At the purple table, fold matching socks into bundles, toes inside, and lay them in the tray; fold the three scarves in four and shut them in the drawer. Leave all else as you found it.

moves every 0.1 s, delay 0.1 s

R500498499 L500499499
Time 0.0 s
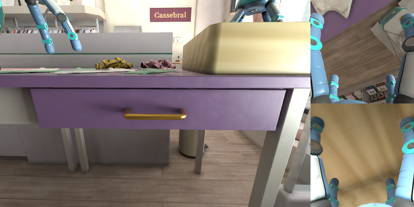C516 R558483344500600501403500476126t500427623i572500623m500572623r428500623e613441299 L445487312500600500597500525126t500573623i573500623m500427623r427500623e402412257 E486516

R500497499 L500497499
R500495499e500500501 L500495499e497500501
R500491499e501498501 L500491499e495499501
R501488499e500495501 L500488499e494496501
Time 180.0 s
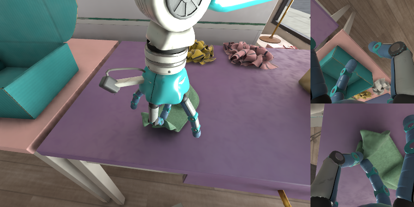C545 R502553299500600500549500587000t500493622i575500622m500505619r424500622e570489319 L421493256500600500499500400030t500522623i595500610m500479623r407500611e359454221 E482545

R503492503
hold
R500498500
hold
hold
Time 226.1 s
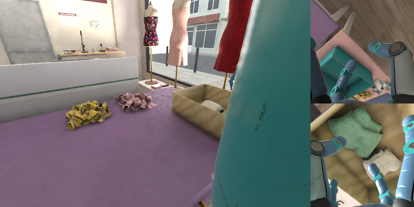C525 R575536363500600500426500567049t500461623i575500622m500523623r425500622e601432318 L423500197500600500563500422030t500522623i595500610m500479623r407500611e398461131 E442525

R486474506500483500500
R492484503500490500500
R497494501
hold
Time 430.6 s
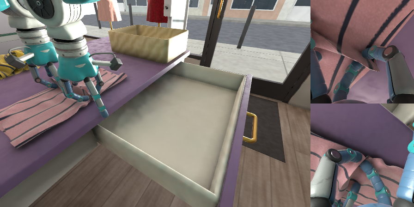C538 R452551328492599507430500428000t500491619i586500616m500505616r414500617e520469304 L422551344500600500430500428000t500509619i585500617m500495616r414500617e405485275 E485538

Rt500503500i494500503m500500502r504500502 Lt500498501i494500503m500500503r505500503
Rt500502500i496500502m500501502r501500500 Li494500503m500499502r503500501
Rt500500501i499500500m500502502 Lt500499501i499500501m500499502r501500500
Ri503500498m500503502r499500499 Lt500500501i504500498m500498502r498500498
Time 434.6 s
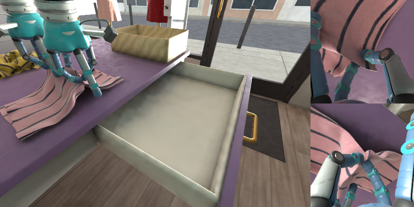C538 R452535327493600507430500428000t500494621i584500618m500507620r424500622e522458305 L422535344500600500430500428000t500506621i575500622m500493621r424500621e401477275 E485538

R501473499498500497500 L501473498
R501474498498500497500 L501474499
R501474498497500497500 L500474499
R502474499497500497500 L501474499
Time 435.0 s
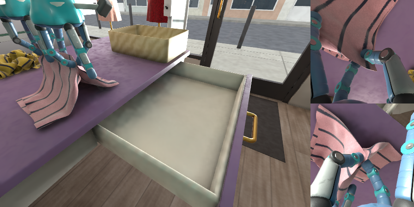C538 R452524327497600503430500429000t500494621i584500618m500507620r424500622e522454305 L422524344500600500430500428000t500506621i575500622m500493621r424500621e400472275 E485538

R502475499498499498500 L502474498
R503475499498498498500e500487497 L502474497500499500500
R507475501499497499500e504484500 L504475497500497500500
R508475501500496500500 L506476496500496500500
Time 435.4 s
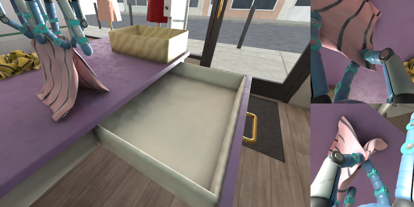C538 R454514327500600500431500427000t500494621i584500618m500507620r424500622e521450304 L423514344500600500431500428000t500506621i575500622m500493621r424500621e399467275 E485538

R509477500500496500500 L507476496500495500500
R509477501500495500500 L507476496500494500500
R513484504500491500500 L510484494500492500500
R515492508500488500500 L513493493500488500500
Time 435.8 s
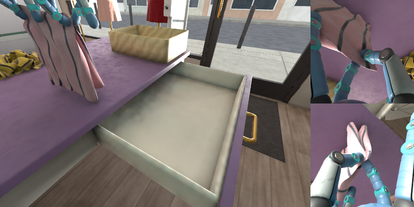C538 R458504328500600500438500422000t500494621i584500618m500507620r424500622e526443305 L426504342500600500438500422000t500506621i575500622m500493621r424500621e400462276 E485538

R517497510500486500500 L516497493500485500500
R517498510500484500500 L516498492500485500500e501499501
R518499509500484500500e517498507 L516498491501485500500
R518499509500485500500e514496506 L516498492501484500500
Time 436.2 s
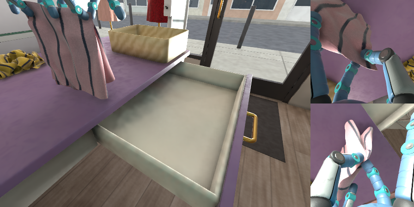C538 R465503333500600500457500410000t500494620i584500618m500507620r424500622e532441309 L433502339500600500456500410000t500506621i575500622m500493621r424500621e400461276 E485538

R518498510500485500500e516498506 L516499492500484500500
R518498511500484500500 L516500492500484500500
R518499511500484500500 L516499491500484500500
R517499509500484500500 L516498491500485499500
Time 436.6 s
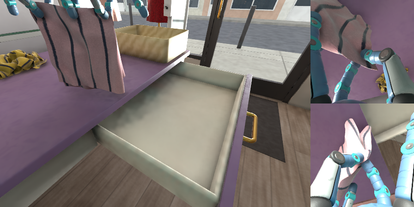C538 R473503338500600500479500402000t500494620i584500618m500507620r424500622e539441311 L440503336500600500479500402000t500506621i575500622m500493621r424500621e401462276 E485538

R517499509500485500500 L517498492500485499500
R518498510500485500500 L518499492500484500500
R518499511500484500500 L522500494500484500500
R517500510500484500500 L526500495500485500500
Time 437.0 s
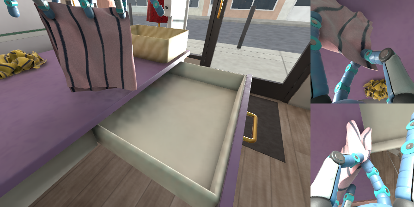C538 R481503343500600500503500400000t500494620i584500618m500507620r424500622e546442314 L448503333500600500503500400000t500506621i575500622m500493621r424500621e403463277 E485538

R517501510500485500500e513501503 L528501495500485500500
R518501511500485501500e514500503 L527501495501484500500
R518501511500485501500 L527500495501484500500
R518501510500485500500 L528500495500485500500
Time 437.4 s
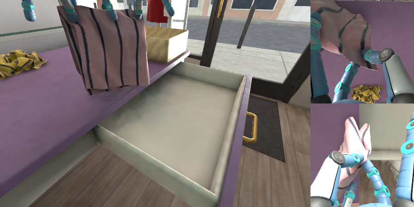C538 R489504348500600500527500404000t500494620i584500618m500507620r424500622e553443316 L460504331500600500527500404000t500506621i575500622m500493621r424500621e409464279 E485538

R517500510500484500500 L528501496500485500500
R517500511500484500500 L527501495501485499500
R517501511501485500500 L527501495501484499500
R516500510501486500500 L525500496500485500500
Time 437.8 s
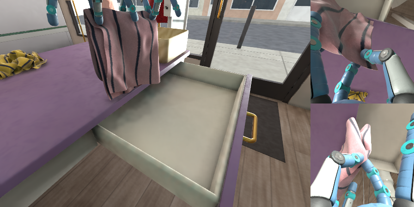C538 R496505353500600499549500413000t500494620i584500618m500507620r424500622e558445317 L472505329500600500549500413000t500506621i575500622m500493621r424500621e418465282 E485538

R510500505500491500500 L516500497500491500500
hold
L500499499
R500498499 L500498499
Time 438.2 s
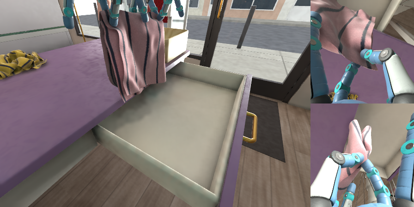C538 R500506355500600500558500419000t500494620i584500618m500507620r424500622e561446318 L477505329500600500558500419000t500506621i575500622m500493621r424500621e423465282 E485538

hold
hold
hold
L500498499
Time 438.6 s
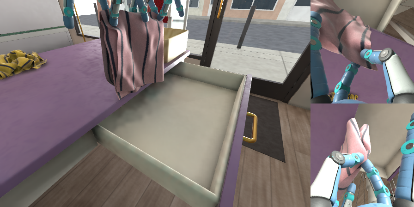C538 R500506355500600500558500419000t500494620i584500618m500507620r424500622e561446318 L477505329500600500558500419000t500506621i575500622m500493621r424500621e423465282 E485538

hold
hold
hold
hold
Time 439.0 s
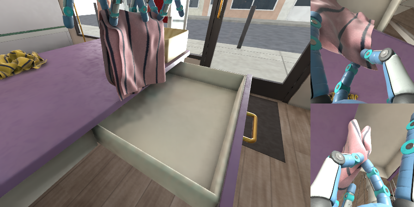C538 R500505355500600500558500419000t500494620i584500618m500507620r424500622e561446318 L477505329500600500558500419000t500506621i575500622m500493621r424500621e423465282 E485538

hold
hold
hold
hold
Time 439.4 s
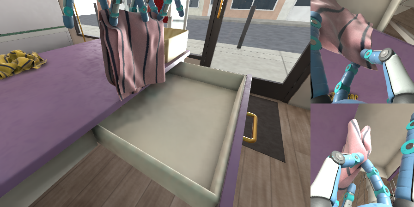C538 R500505355500600500558500419000t500494620i584500618m500507620r424500622e561446318 L477505329500600500558500419000t500506621i575500622m500493621r424500621e423465282 E485538

hold
hold
hold
hold
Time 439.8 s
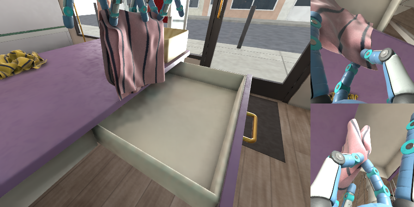C538 R500505355500600500558500419000t500494620i584500618m500507620r424500622e561446318 L477505329500600500558500419000t500506621i575500622m500493621r424500621e423465282 E485538

hold
hold
hold
hold
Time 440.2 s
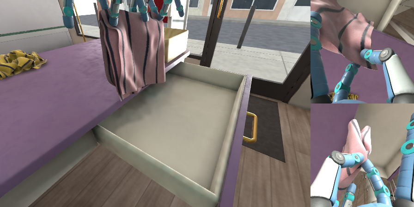C538 R500506355500600500558500419000t500494620i584500618m500507620r424500622e561446318 L477505329500600500558500419000t500506621i575500622m500493621r424500621e423465282 E485538

hold
hold
hold
hold
hold
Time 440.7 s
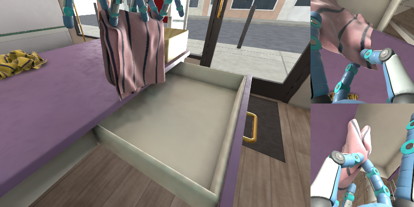C538 R500505355500600500558500419000t500494620i584500618m500507620r424500622e561446318 L477505329500600500558500419000t500506621i575500622m500493621r424500621e423465282 E485538

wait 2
R499498499
R498498499500499500500 L498498498 B500500497
R496498499 L497498498500499500500 B500500493
R496499499 L497499498 B500500488
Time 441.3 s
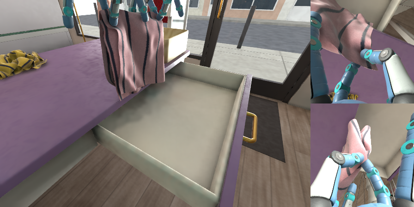C538 R499505355500600500559500419000t500494620i584500618m500507620r424500622e561446318 L477505328500600500558500419000t500506621i575500622m500493621r424500621e423465282 E485538

R495498498500499500500 L496499498500499500500e494496499 B500500483
R493498498500498500500 L494498497500498500500e493498499 B500499481
R489499499500498501500 L492498497500497500500e493502499 B500498479
R487499499500497501500 L489499496500497500500e489502498 B500497478
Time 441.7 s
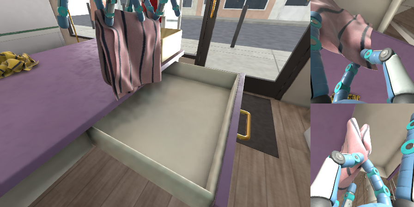C538 R497505355500600500560499420000t500494620i584500618m500507620r424500622e558446317 L475505328500600500560500420000t500506621i575500622m500493621r424500621e420465282 E485538

R485499498500496500500 L488498496500497500500 B500496479
R483498498501496500500 L487498495500496500500 B500495480
R483498497501496500500 L487499495500496500500 B500494481
R484498497500497500500e482501496 L488499495500496500500 B500494483
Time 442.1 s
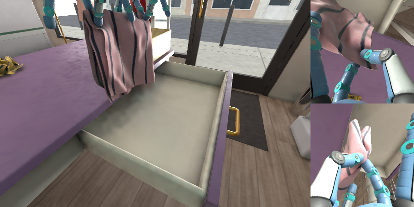C538 R490506355500600500564500423000t500494620i584500618m500507620r424500622e552447317 L470505326500600500564500423000t500506621i575500622m500493621r424500621e415465281 E485538

R486499498500497500500e482500496 L489498495500496500500 B500493485
R487499498500497500500 L490498495500497500500 B499492489
R489498497500497500500 L491499496500498501500 B499491494
R491498497501497500500 L494499496500498501500
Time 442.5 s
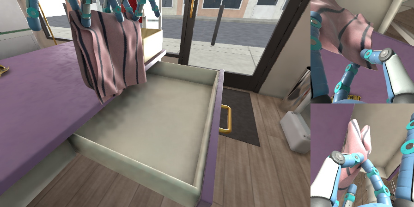C538 R484506354500600500568500426000t500494620i584500618m500507620r424500622e544448315 L465505325500600500568500427000t500506621i575500622m500493621r424500621e410466279 E485538

R494498499 L495499497500498500500
R495498498500499500500 L496498498
R497498498 L497498498
R499499499 L499499499500499500500
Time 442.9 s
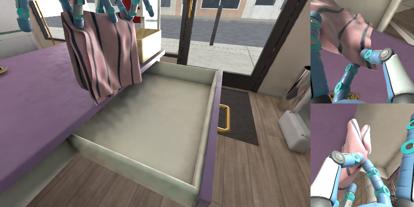C538 R480506354500600500570500428000t500494620i584500618m500507620r424500622e541449314 L462505324500600500570500428000t500506621i575500622m500493621r424500621e408467279 E485538

L500499499
R499499499
hold
hold
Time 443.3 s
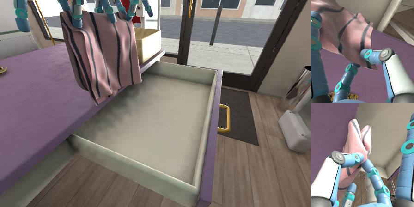C538 R480506354500600500570500429000t500494620i584500618m500507620r424500622e540449314 L462505324500600500570500429000t500506621i575500622m500493621r424500621e407467279 E485538

hold
R500511499500498500500 L502511498500498500500e499499500 B500500500
R499523498500496500500 L503524497500496500500e496504498
R499529498500496500500 L503529497501496500500e498511499
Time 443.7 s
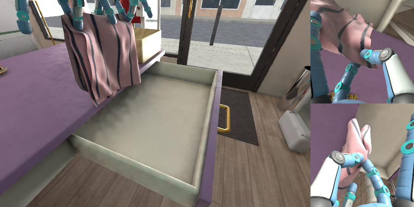C538 R479508354500600500571500430000t500494620i584500618m500506620r424500622e540450314 L462508323500600499571500430000t500506621i575500622m500493621r424500621e407467279 E485538

R499528498500496500500 L503529496501496500500
R499527498500497499500 L503528496500497499500
R499528499499498499500 L502528498498499498500
R500528499498499498500 L501529500498500497500
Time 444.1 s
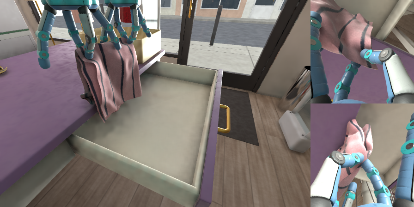C538 R479521353501600500575499434000t500494620i584500618m500506620r424500622e539457314 L463521322500600500575500434000t500506621i575500622m500493621r424500621e406473278 E485538

R501528499498500498500 L502529499498500497500
R502525499498500498500 L502526498498500498500
R503522498498500498500 L503521498498500498500
R506516497499500498500 L506515497499500498500
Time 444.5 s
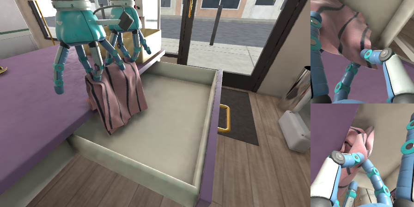C538 R479534353504600496575494434000t500494620i584500618m500507620r424500622e535466313 L464534322504600496575494434000t500506621i575500622m500493621r424500621e407481277 E485538

R508510497499500498500 L508510497499500498500
R509507496 L509508496
R509507496499500499500e507500503 L509508496499500499500
R509506496499500499500 L509507496499500499500
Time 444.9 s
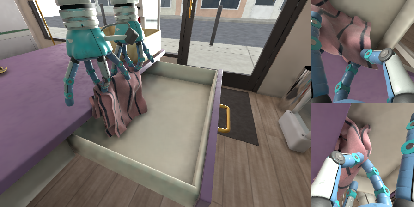C538 R482540352507600494575491435000t500494620i584500618m500507620r424500622e536470313 L467540321507600494575491434000t500506621i575500622m500493621r424500621e409485276 E485538

R509505495499500498500 L509506495499500499500
R511505494499500498500 L510505495499500498500
R511504494498500498500 L511504495499500498500
R511504494 L511503494498499498500
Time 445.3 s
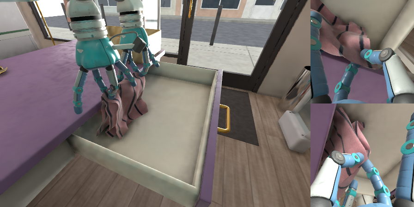C538 R487543350509599493575488435000t500494620i584500618m500507620r424500622e539470314 L471544319509599492575488434000t500506621i575500622m500493621r424500621e411487276 E485538

R511505494499500498500 L510504494
R511506495499500498500 L511506494499500498500
R512508494498500499500 L512509494
R512510494498500499500 L512511494499500499500
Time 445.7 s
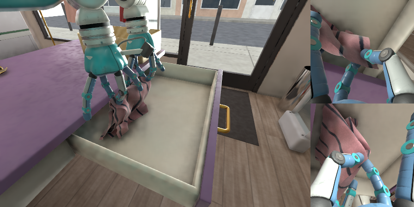C538 R491546348512599490575485435000t500494620i584500618m500507620r424500622e543471316 L476546317512599490575485435000t500506621i575500622m500493621r424500621e414490276 E485538

R512511494499500499500 L513511494499500499500
R513512493499500499500 L512512493499500499500
R513512493499500499500 L512512493499500499500
R513512494 L512512494499500499500
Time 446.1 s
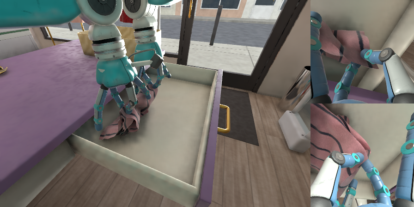C538 R497552345513598488574482436000t500494620i584500618m500507620r424500622e548473317 L482552314513598488574482435000t500506621i575500622m500493621r424500621e418493276 E485538

R512512494499500499500e508503501 L513512494
R512512493499500498500 L513512493500500499500
R513511494 L512512493499500498500
R513512494499500499500 L512513494
